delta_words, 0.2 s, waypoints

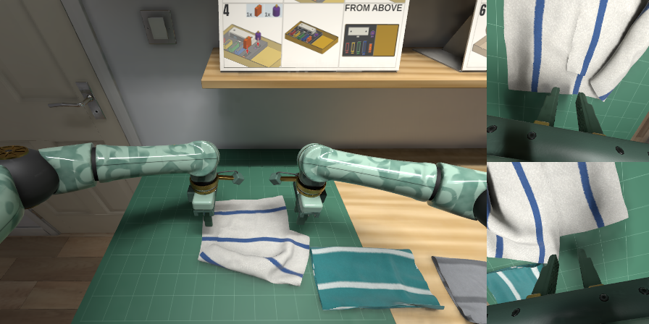R 162 519 332, 0 100 -1, 2 1 100, 30. L -97 518 324, -1 99 -12, 0 -12 -99, 27. Base. Head 0 43. Camera 1369, 0 68 73, 100 0 0

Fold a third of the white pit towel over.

R right 7 down 4 near 14 cw 7 L right 12 down 4 near 8 tipaway 2 B500500500 E500500
